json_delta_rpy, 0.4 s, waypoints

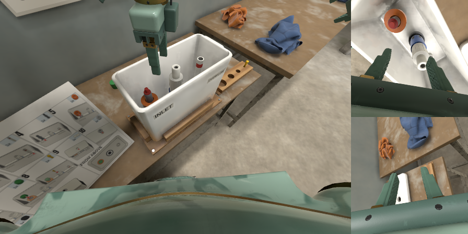R 535 -459 371, 75 -33 -57, -65 -49 -58, 41. L 462 13 301, 0 0 -100, 96 -27 0, 64. Base. Camera 183 -5 503, 47 -4 -88, -8 -100 0

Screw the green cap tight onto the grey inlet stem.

{"right": {"position": {"x": 0.9, "y": -0.3, "z": -0.7}}, "left": {"position": {"x": 0.9, "y": -0.2, "z": -0.6}, "rotation": {"roll": 0.1, "pitch": -0.1, "yaw": -0.1}}, "base": {"forward": 32.5, "left": -42.3, "turn_left": -0.1}}
